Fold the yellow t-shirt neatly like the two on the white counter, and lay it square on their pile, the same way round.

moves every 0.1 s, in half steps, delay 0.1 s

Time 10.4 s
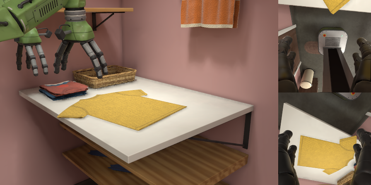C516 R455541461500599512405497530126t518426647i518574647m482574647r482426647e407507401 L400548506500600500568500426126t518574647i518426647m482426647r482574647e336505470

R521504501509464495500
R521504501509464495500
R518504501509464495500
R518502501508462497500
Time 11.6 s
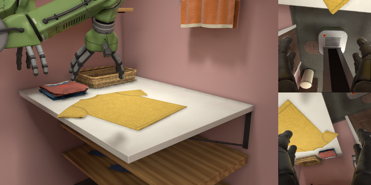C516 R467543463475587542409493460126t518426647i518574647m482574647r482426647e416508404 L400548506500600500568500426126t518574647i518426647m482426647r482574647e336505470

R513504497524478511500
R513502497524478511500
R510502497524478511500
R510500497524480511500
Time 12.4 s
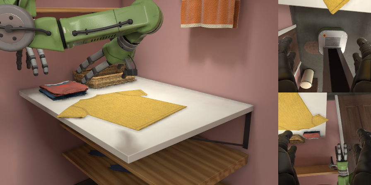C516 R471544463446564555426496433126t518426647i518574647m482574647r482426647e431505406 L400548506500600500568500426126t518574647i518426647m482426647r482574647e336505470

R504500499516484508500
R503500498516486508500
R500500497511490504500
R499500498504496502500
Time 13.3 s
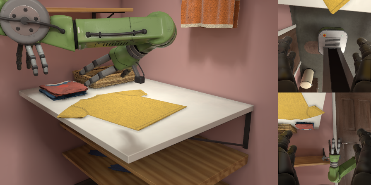C516 R472544463437554556434500425126t518426647i518574647m482574647r482426647e438502407 L400548506500600500568500426126t518574647i518426647m482426647r482574647e336505470

R501500502499500498500t500509500i500491500m500491500r500509500 L504502502500490500500t500491500i500509500m500509500r500491500
R502502503496500495500t500512500i500488500m500488500r500512500 L508502504500482500500t500488500i500512500m500512500r500488500
R505502506495498494500t500510500i500489500m500489500r500511500 L511502504500476500500t500490500i500511500m500511500r500489500
R505502506494498492500t500507500i500489500m500489500r500511500 L512504503500474500500t500493500i500511500m500511500r500489500
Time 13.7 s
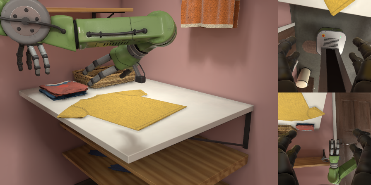C516 R473544464438557554434500425107t518438647i518561647m482561647r482439647e438502408 L402548507500600500576500434107t518562647i518438647m482438647r482562647e338506471

R505502506494500492500t500505500i500489500m500489500r500511500 L514506504502472499500t500494500i500511500m500511500r500489500
R505504506493500491500t500505500i500489500m500489500r500511500 L514504504502472499500t500495500i500511500m500511500r500489500
R506504508493500491500t500506500i500489500m500489500r500511500 L514504504500472500500t500494500i500511500m500511500r500489500
R507504509491500492500t500507500i500489500m500489500r500511500 L514504504499470498500t500493500i500511500m500511500r500489500
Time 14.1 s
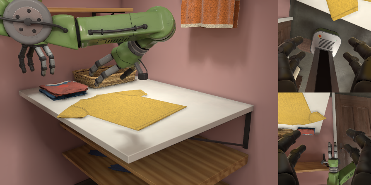C516 R475546466442564551434500425085t518446647i518547647m482547647r482453647e438503409 L406550508499600500589500453084t518554647i518453647m482453647r482547647e341508472

R510504510490500490500t500508500i500489500m500489500r500511500 L517506505499468498500t500492500i500511500m500511500r500489500
R510504510490500487500t500509500i500489500m500489500r500511500 L517504505500466500500t500491500i500512500m500512500r500488500
R510506510490500487500t500509500i500488500m500488500r500512500 L517504505502466499500t500491500i500512500m500512500r500488500e516500508
R509506511490500487500t500509500i500488500m500488500r500512500 L515506503502464499500t500491500i500505500m500505500r500495500
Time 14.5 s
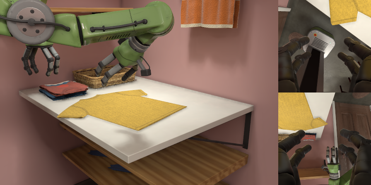C516 R478547467447571546434500425063t518456647i518535647m482535647r482465647e438503411 L409551509500600500596500473063t518544647i518465647m482465647r482535647e344510474

R510506513489500486500t500509500i500494500m500494500r500506500 L515506503500464500500t500491500i500505500m500505500r500495500
R510506513489500486500t500512500i500494500m500494500r500506500 L517506505500464500500t500488500i500504500m500504500r500496500
R511506511487500487500t500512499 L517506505500464500500t500497500i500508499m500508499r500492499
R513506513486500486500t500503499i500492498m500492498r500508498 L517504505502462499500t500489497i500520495m500520495r500480495
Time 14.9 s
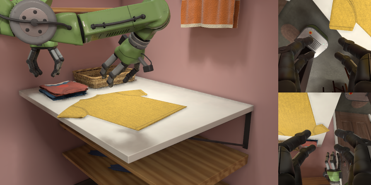C516 R480549470454579540435500424042t518469647i518527647m482527647r482473647e439503413 L413552510499600500600501500045t518532647i518471647m482471647r482529647e348511476

R514506514488498484500t500510497i500482495m500482495r500518495 L517504505502460499500t500498500i500501500m500501500r500499500
R511506514488498484500t500501500i500498499m500498499r500502499 L517506505500460497500t500497500i500495501m500495501r500505501
R511506514488500484500t500508499i500494499m500494499r500506499 L515506503499462498500t500501501i500490502m500490502
R513508513488500484500t500499501i500510502m500510502r500490502 L515504503500462500500
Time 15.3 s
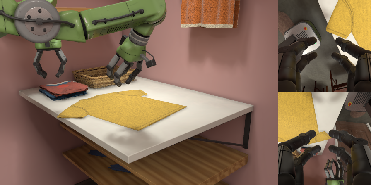C516 R484551473463587532435500424027t518475646i518518645m482518645r482482645e439503417 L417554512500600500596500528040t518529646i518473646m482473646r482527647e351513478

R513508513489500486500 L517504502500462500500
R513508513488500484500 L517506502500462500500e517502509
R511508514488500484500t500499501 L515506503500462500500e515498506
R510506513486500486500 L515504503502462499500
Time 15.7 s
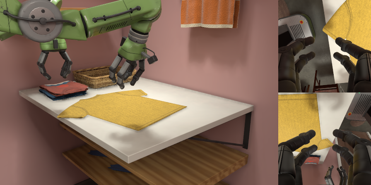C516 R487553476473593524435501424035t518474646i518525646m482525646r482475646e439503420 L421555512499600500585501553042t518529647i518471647m482471647r482528647e355514479

R510506513487500487500 L515504503502462499500
R511506511489500486500 L514504502499462498500
R511508511489500486500 L512504503499464498500
R510506513489500486500 L512504503500464500500
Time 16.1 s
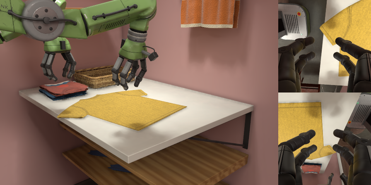C516 R490555478482597515436500424035t518474647i518526646m482526646r482474646e439502423 L424556513500600500567500574042t518529647i518471647m482471647r482528647e358516481

R510504513490498487500 L513504500500466500500
R509506511491498489500 L513504500502466499500
R507504509491500489500 L511502501502468499500
R506504508491500489500 L511502501500470500500
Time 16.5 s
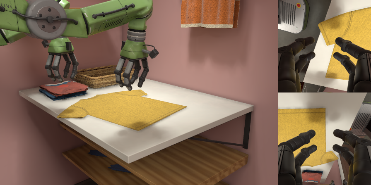C516 R493557480490599509436500423035t518474647i518526646m482526646r482474646e439502427 L427557514500600500547500588042t518529647i518471647m482471647r482528647e360517482

R506504508493500491500 L510502500499470498500
R508504507493500491500 L507504499499472498500
R506504508494500492500 L508502501500472500500
R505504506494500492500 L507502499500474500500
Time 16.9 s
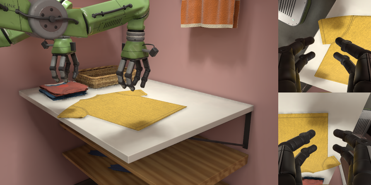C516 R494558482496600503436500423035t518474647i518526646m482526646r482474646e439502429 L430558514500600500527500596042t518529647i518471647m482471647r482528647e363518482

R504502505494500492500 L507502499500476500500
R502502503 L506502498500480500500
R501500502498500497500 L504500499500488500500
hold
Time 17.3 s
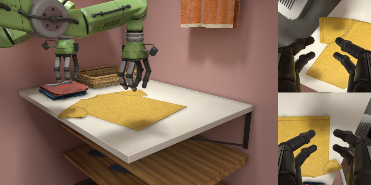C516 R496559483499600500436500423035t518474647i518526646m482526646r482474646e439502431 L431559514500600500513500599042t518529647i518471647m482471647r482528647e364518483

R497498500
hold
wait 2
R496498498 L496498498
hold
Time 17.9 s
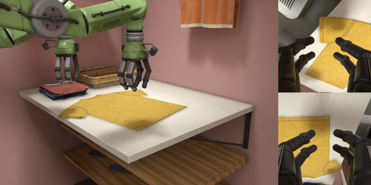C516 R495559483500600500436500423035t518474647i518526646m482526646r482474646e439502431 L431559514500600500513500599042t518529647i518471647m482471647r482528647e364518483

L496498498
R498498497
L497498500
hold
R497498500
R494498499 L496498498 B501500500
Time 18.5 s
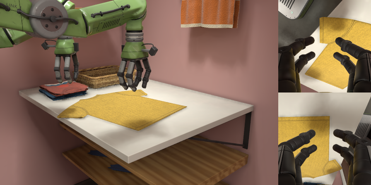C516 R495558483500600500436500423035t518474647i518526646m482526646r482474646e439502430 L431558514500600500513500599042t518529647i518471647m482471647r482528647e364518483

R493498498 L493498498 B502499500
R490498497 L490498497 B504498500
R489498496 L489500496 B505498500
R488500494 L488500494 B505497500
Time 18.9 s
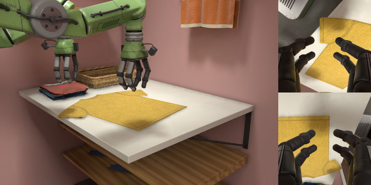C516 R495558483500600500436500423035t518474647i518526646m482526646r482474646e439502430 L431558514500600500513500599042t518529647i518471647m482471647r482528647e364519483

R485500494 L485500494 B506497500
R482498494 L481498495 B508496500
R479498493 L479498493 B509496500
R478500494 L479500493 B509496500
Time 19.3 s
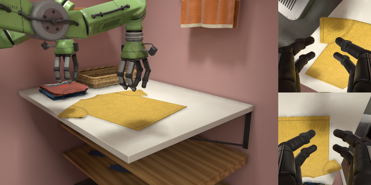C516 R495558483500600500436500423035t518474647i518526646m482526646r482474646e440503429 L431558514500600500513500599042t518529647i518471647m482471647r482528647e364519482

R477500493 L478500492 B510496500
R474498493 L474498493 B511495500
R471500489e483500488 L471498492 B512494500
R471498489 L471500489 B513494500
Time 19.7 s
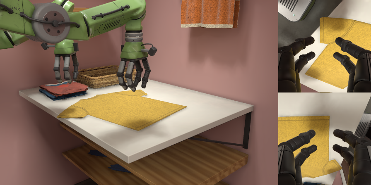C516 R495558483500600500436500423035t518474647i518526646m482526646r482474646e440505428 L431558514500600500513500599042t518529646i518471647m482471647r482528647e364520482

R471500489 L471500489 B513494500
R470500491 L470502491 B514493500
R469498489 L467498490 B514493500
R466498489 L466498489 B515493500
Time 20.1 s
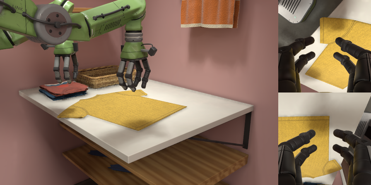C516 R495558483500600500436500423035t518474647i518526646m482526646r482474646e442506427 L431558514500600500513500599042t518529647i518471647m482471647r482528647e365520481

R466500489 L466500489 B515493500
R466498489 L466500489 B516493500
R466500489 L466500489 B516493500
R463500488 L466500489500500500500 B516492500
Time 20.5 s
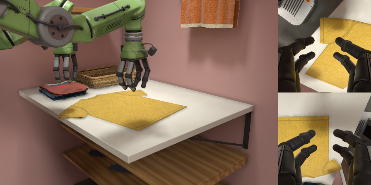C516 R495558482500600500436500423035t518474647i518526646m482526646r482474646e444507425 L430558514500600500513500599042t518529647i518471647m482471647r482528647e365520481

R463500488 L465500487 B516492500
R465498487 L465500487 B516492500
R465498487 L465500487 B516493500
R466498489 L465500487 B516493500
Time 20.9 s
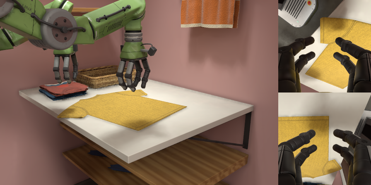C516 R495558482500600500436500423035t518474647i518526646m482526646r482474646e446508423 L430558513501600500513500599042t518529647i518471647m482471647r482528647e365521479

R466500489 L466500489 B516493500
R466500489 L466500489 B516493500
R467500490 L467498490 B516493500
R469500489 L466498489 B515493499
